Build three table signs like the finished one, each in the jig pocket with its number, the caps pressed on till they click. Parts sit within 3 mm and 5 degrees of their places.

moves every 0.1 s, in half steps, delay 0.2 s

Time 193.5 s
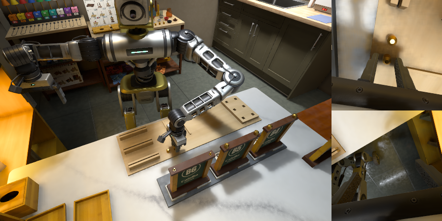C545 R376618386500600500401500484110e338588442 L510681372500600500459500591033e570606406

hold
L499500502500500500467
hold
L500500500
hold
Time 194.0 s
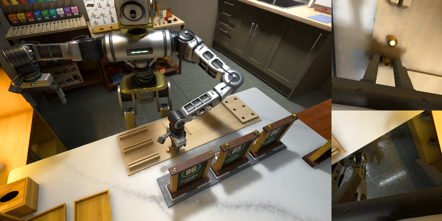C545 R376618386500600500401500484110e338588442 L509683372500600500459500591016e569607406

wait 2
L500488500
L501476498
L506468492
L514458483
L523440470
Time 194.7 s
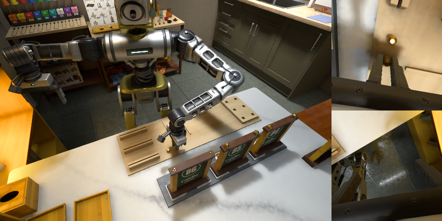C545 R376618386500600500401500484110e338588441 L510679371500600500459500591016e570606406

L529422459
L533414454
L536412454
L536412454
L534412453
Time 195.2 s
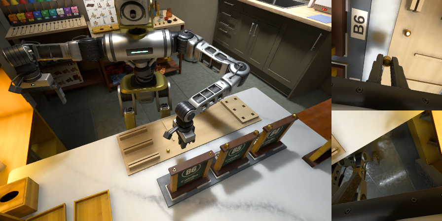C545 R376618386500600500401500484110e338588441 L517660361500600500459500591016e573597407

L534412453
L534414453
L539420447
L543428442
L543448442
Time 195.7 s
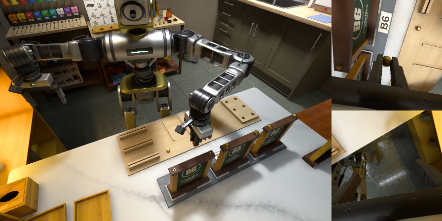C545 R376618386500600500401500484110e338588442 L527636349500600500459500591016e573586405

L539466447
L530484460
L518494476
L507500488
hold
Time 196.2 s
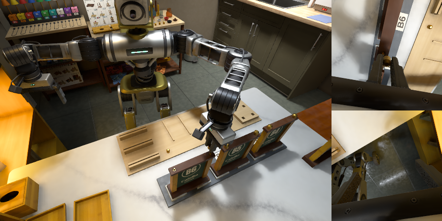C545 R376618386500600500401500484110e338588442 L537625335500600501459499591016e567580401

hold
hold
L501512498
L503524500
L503528500
L500524500
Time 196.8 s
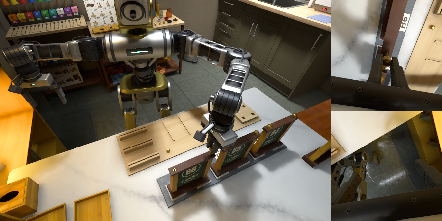C545 R376618386500600500401500484110e338588442 L538626334500600500459500591016e566580400

L500520500
L500518500
L500512500
L500506500
hold
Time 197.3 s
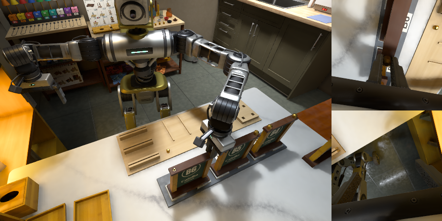C545 R376618386500600500401500484110e338588442 L538632334500600500459500591016e567583400

hold
L500500500
hold
hold
hold
L500500500500500500510
L500500500500500500508
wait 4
L500494500
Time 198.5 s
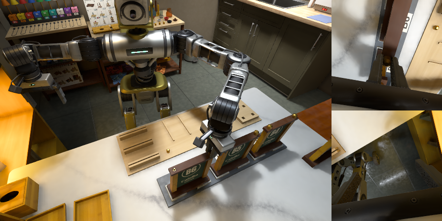C545 R376618386500600500401500484110e338588442 L538632334500600500459500591016e567583400

L500478500
L500468500
L500480500
L500494500500500500476
L500500500
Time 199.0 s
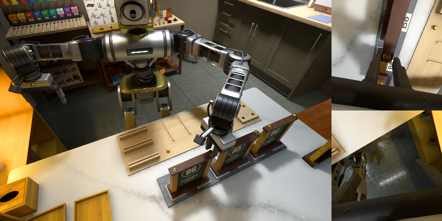C545 R376618386500600500401500484110e338588441 L538628334500600500459500591024e567581400

L500508500
L500522500
L502530501
L503534503
L504538501
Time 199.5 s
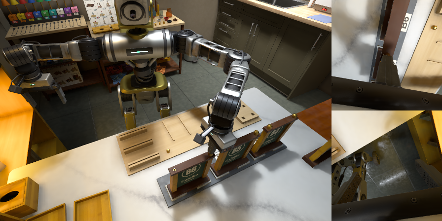C545 R376618386500600500401500484110e338588441 L538628334500600499459501591000e567582400

hold
hold
L502518501
L499500502
L490496509
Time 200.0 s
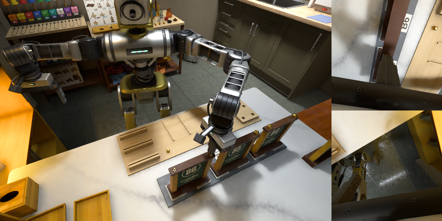C545 R376618386500600500401500484110e338588442 L538629334500600499459501591000e567582400

L475496524500500500510
L453500544500500500508
L433508559
L428526565500500500506
L429544563500500500512
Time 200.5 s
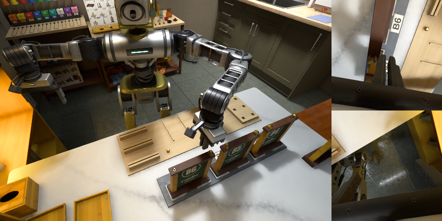C545 R376618386500600500401500484110e338588441 L530629341500600500459500591006e568582401

L437564557
L446580549502500501505
L455592541
L459596536500500500506
L461598535
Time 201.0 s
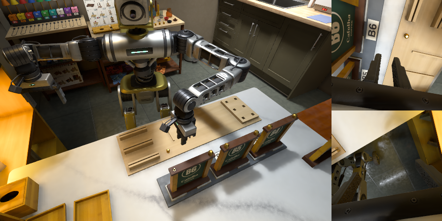C545 R376618386500600500401500484110e338588441 L513645357501600500459500591023e569589402

L462596533499500502504
L467586530
L473572527
L480550517
L490530509
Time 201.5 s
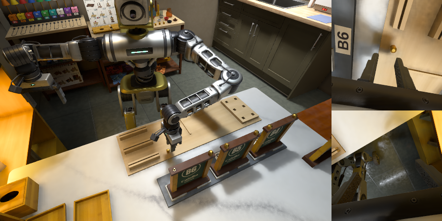C545 R376618386500600500401500484110e338588441 L503670366500600499459501591033e565602401

L495514506
hold
hold
hold
L501514498502502501500
L501528498e493504496
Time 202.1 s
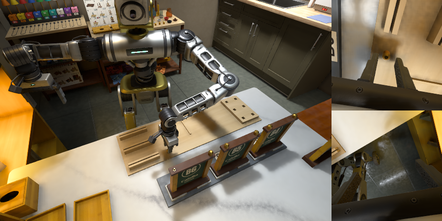C545 R376618386500600500401500484110e338588442 L500676368500600499459501591033e563606401

L498530499501500498500e493504496
L498524499e493510499
hold
L500504500
hold
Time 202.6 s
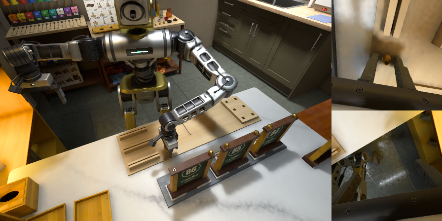C545 R376618386500600500401500484110e338588442 L500682367500600500459500591033e561608401

L500500500500500500467
hold
hold
hold
hold
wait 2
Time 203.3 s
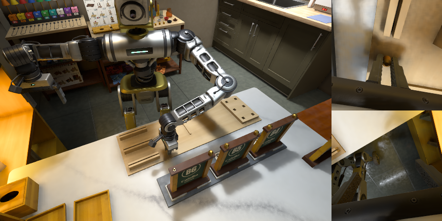C545 R376618386500600500401500484110e338588442 L500683367500600500459500591016e561608401

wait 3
L500490500
L500478500
L501466490
L502456476
L504440461
L504424449
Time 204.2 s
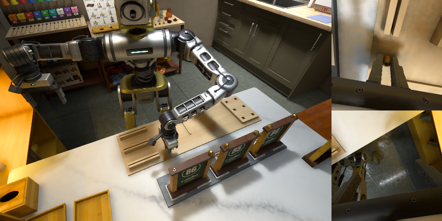C545 R376618386500600500401500484110e338588442 L500678367500600500459500591016e562606400

L503414443
L505412441
L506412440
L506412440
L506412440
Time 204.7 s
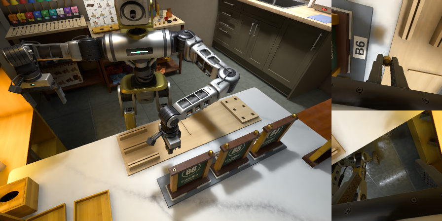C545 R376618386500600500401500484110e338588442 L502657353500600500459500591016e559596396

L504414439
L505420434
L506428427
L506446427
L505466431
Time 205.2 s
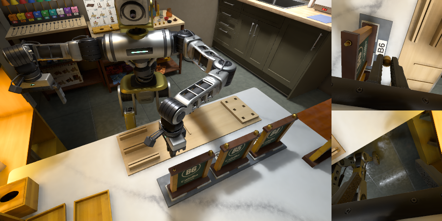C545 R376618386500600500401500484110e338588442 L503634336500600501459499591016e550584391

L505484447
L506496468
L504500485
hold
hold
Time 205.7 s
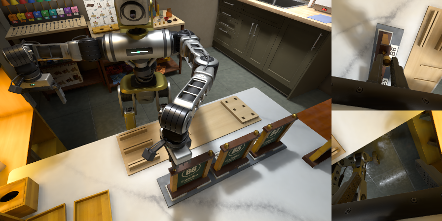C545 R376618386500600500401500484110e338588442 L505625320500600501459499591016e533578386

hold
L501514498
L501526498
L501528498
L500524500
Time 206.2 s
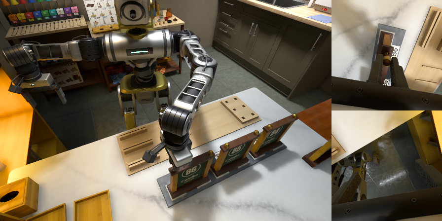C545 R376618386500600500401500484110e338588442 L505627320500600500459500591016e532579386

L500520500
L500518500
L500514500
hold
L502508501
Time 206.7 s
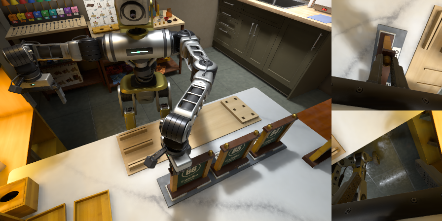C545 R376618386500600500401500484110e338588442 L505632320500600500459500591016e533582386

hold
hold
hold
L500500500500500500500
hold
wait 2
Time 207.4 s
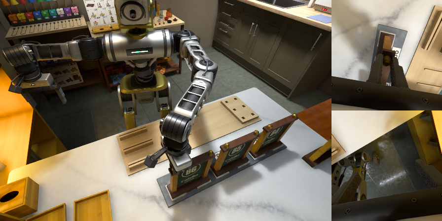C545 R376618386500600500401500484110e338588442 L505632320500600500459500591016e533582386

L500502500500500500510
L500502500500500500508
L500500500
L500486500
L500470500
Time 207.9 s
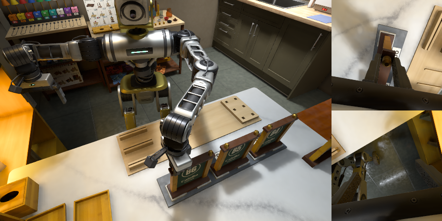C545 R376618386500600500401500484110e338588442 L505632320500600500459500591024e533582386

L499472502
L500486500501500498476
hold
L500504500
L502514501
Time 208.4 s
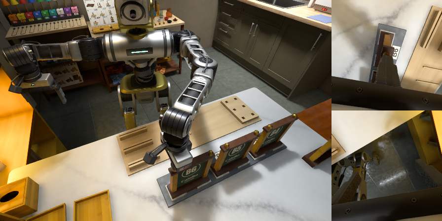C545 R376618386500600500401500484110e338588442 L505627320501600500459500591000e533580386

L502528501
L502532501
L503538500
L503538500
hold
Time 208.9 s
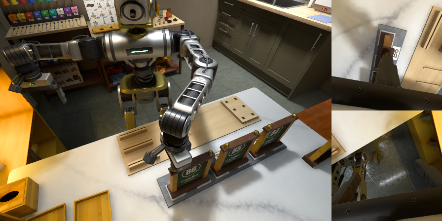C545 R376617386500600500401500484110e338588442 L505629320501600499459501591000e533580386

hold
L503518500
L502500501503500500510
L495490512502502501508
L487482528502500501517
L476468550500500500500
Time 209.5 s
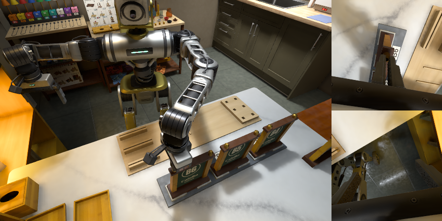C545 R376618386500600500401500484110e338588442 L505628320501600500459500591010e533580386

L468458572500500500521
L465452586
L463452589500500500514
L463456581
L469462568502500501504e512474507
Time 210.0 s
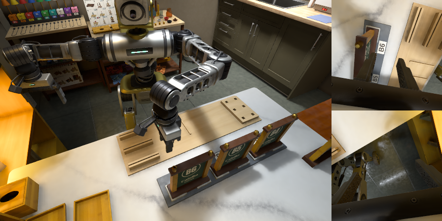C545 R376618386500600500401500484110e338588441 L497618338501600500460501591054e545577389

L479474547e508478506
L488484529
L494492513
L497498503
hold
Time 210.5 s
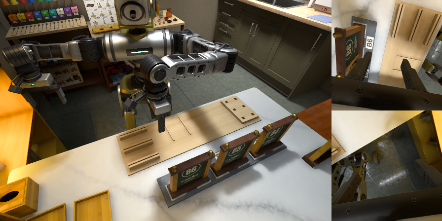C545 R376618386500600500401500484110e338588441 L491611352500600500460500591059e549572392

hold
hold
hold
hold
hold
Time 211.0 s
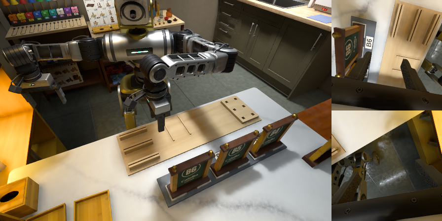C545 R376618386500600500401500484110e338588441 L491611352500600500460500592059e549572392

hold
hold
hold
hold
hold
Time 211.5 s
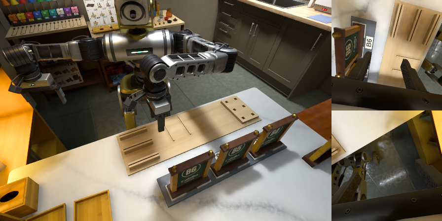C545 R376618386500600500401500484110e338588441 L491611352500600500460500592059e549572392

done
